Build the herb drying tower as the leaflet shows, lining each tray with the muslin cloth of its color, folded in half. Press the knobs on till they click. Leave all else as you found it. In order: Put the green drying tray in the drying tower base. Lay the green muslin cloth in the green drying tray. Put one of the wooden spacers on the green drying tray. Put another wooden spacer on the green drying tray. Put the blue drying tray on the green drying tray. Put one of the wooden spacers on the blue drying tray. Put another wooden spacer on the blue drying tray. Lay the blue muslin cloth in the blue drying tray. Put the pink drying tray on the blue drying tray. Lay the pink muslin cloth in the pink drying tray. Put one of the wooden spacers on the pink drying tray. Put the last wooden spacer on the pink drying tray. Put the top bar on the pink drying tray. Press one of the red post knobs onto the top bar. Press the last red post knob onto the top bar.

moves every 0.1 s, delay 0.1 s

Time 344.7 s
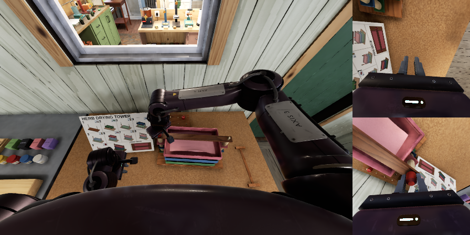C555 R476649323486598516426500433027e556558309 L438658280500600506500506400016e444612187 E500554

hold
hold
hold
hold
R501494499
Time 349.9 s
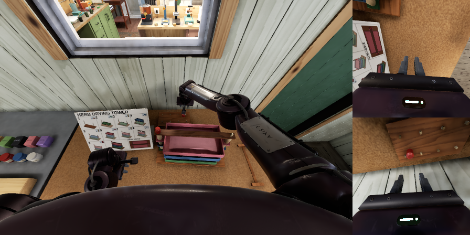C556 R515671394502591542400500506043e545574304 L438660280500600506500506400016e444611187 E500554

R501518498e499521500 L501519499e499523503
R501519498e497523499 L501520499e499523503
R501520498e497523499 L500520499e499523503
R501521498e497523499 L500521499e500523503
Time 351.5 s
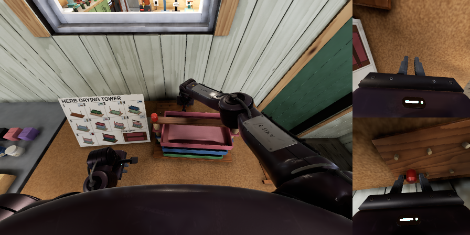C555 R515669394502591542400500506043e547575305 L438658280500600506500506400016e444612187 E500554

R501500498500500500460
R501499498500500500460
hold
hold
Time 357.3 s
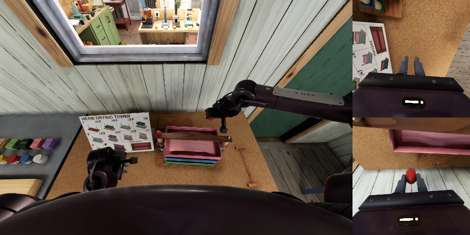C555 R550639344495590543401499489027e615552280 L438658280500600506500506400016e444612187 E500554

R525497467499497500500
R525497467499497500500
R525497467500496500500
R523496468500496500500
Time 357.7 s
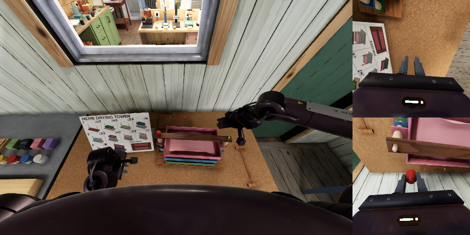C555 R562637330492591542401499484027e626552261 L438659280500600506500506400016e444612187 E500554

R518501474
R512506483500499499500
R506509492500499499500
R501510498
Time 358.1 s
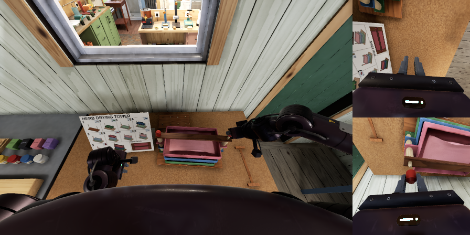C555 R570638320491590542402499480027e630554244 L437659281500600506500506400016e443612188 E500554

hold
R499501498
hold
R499499498
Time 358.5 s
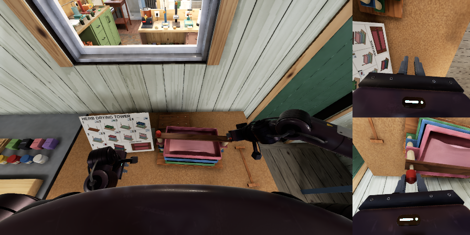C555 R571641319491591541402500479027e631554242 L438659280500600506500506400016e443612187 E500554

hold
hold
R498499500
R497499501
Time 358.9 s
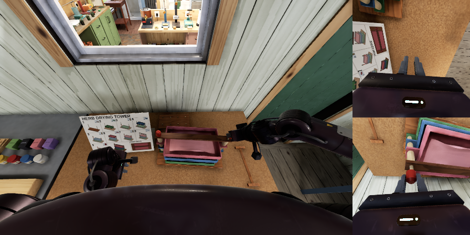C555 R571641319491591542402500479027e631554243 L438659281500600506500506400016e443612188 E500554

R497499501
hold
hold
R499501498
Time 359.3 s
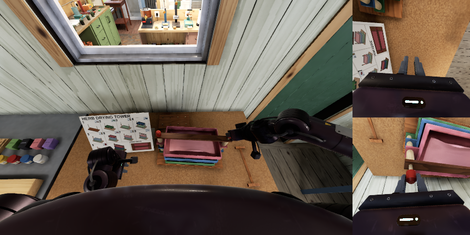C555 R570641319491591541402500479027e631554244 L438659280500600506500506400016e443612188 E500554

R498502498
R498504498
R499506499
R499506499
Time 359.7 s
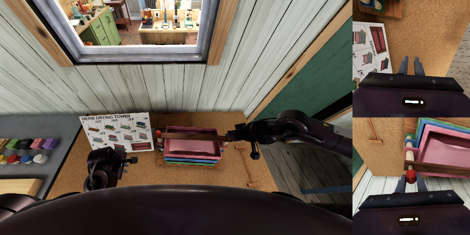C555 R570642319491591541402500480027e631555244 L438659280500600506500506400016e443612188 E500554

R499506499
R499504498
R499502498
R499501499
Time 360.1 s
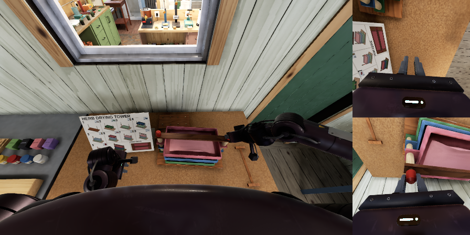C555 R570645319491591541402500479027e630555245 L438659280500600506500506400016e443612188 E500554

hold
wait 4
R499499498
hold
R499499498
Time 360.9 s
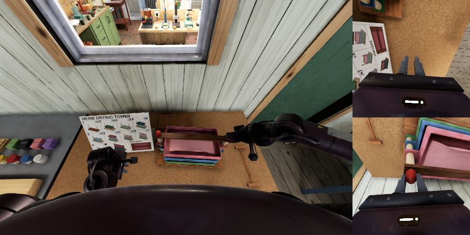C555 R570646319491591541402500479027e630555245 L438659280500600506500506400016e443612188 E500554

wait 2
R499500498
R499501498
R499502498
R499502498
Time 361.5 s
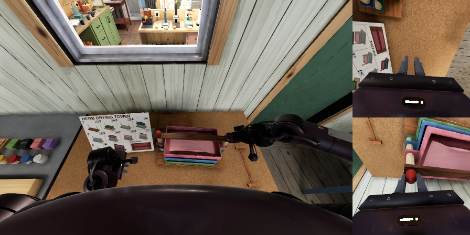C555 R570646319491590542402500479027e630555245 L438659280500600506500506400016e443612188 E500554

R499503498
R499502498
hold
hold
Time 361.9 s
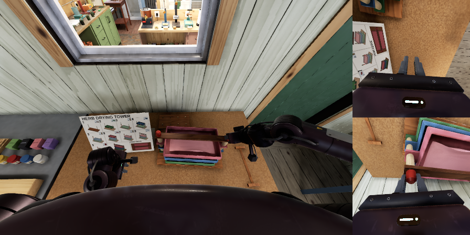C555 R570647319491590542402500479027e630555245 L438659280500600506500506400016e443612188 E500554

R499503498
hold
R499504498
R499505498
hold
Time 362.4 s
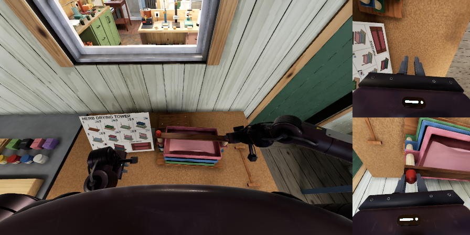C555 R570647319491590542402500480027e631555245 L438659281500600506500506400016e443612188 E500554

hold
R499506498
R499507498
R499508498
R499508497
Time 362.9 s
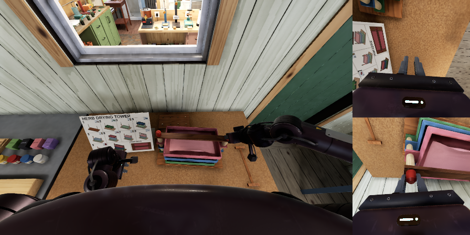C555 R570647319491590542402500480027e631555246 L438659281500600506500506400016e443612188 E500554

hold
hold
R499510497
R499511497
hold
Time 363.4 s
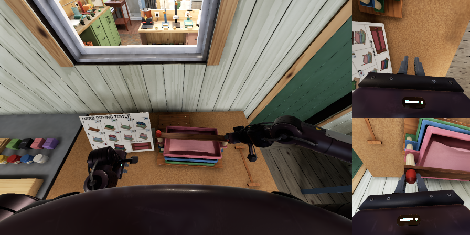C555 R570647320491590543402500480027e631555246 L438659281500600506500506400016e444612189 E500554

hold
hold
R499508497
R499506497
R499503497
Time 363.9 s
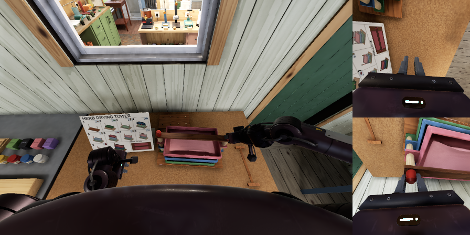C555 R570647320491590543402500480027e631555245 L438659281500600506500506400016e444612189 E500554

R499500497
hold
hold
hold
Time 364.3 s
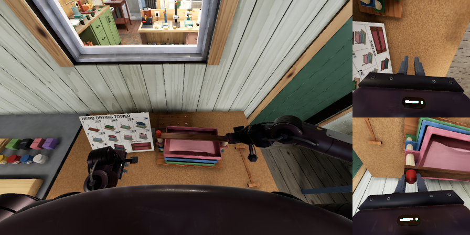C555 R570647319491590542402500480027e630555244 L438658280500600506500506400016e443612188 E500554

hold
R499498498499500500508
R499497498
R499496498
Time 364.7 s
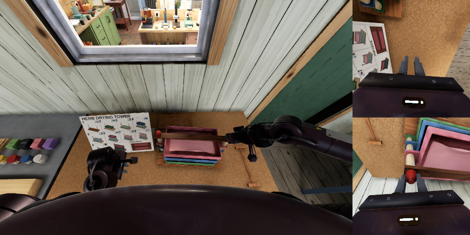C555 R570647319491590542402500480027e630555245 L438659280500600506500506400016e443612187 E500554

R499495498
hold
hold
hold
hold
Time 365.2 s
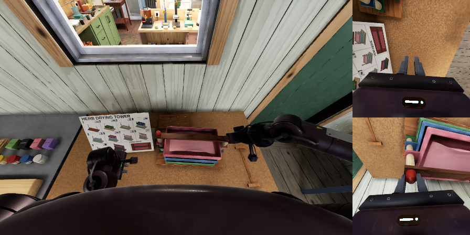C555 R570647318491591541402500480027e630555245 L438658280500600506500506400016e443612187 E500554

R499497498501500500518
R499498498
R499499498
hold
hold
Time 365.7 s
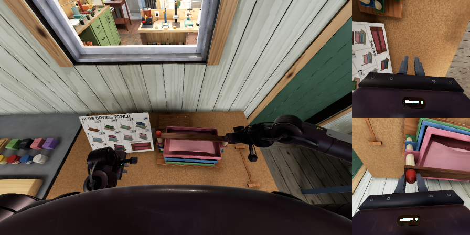C555 R570647319491590542402500480027e630555245 L438659280500600506500506400016e443612187 E500554

hold
hold
hold
hold
hold
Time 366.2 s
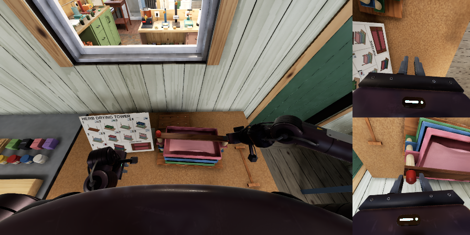C555 R570647318491590542402500480043e630555245 L438659280500600506500506400016e443612188 E500554

hold
hold
R499499500
hold
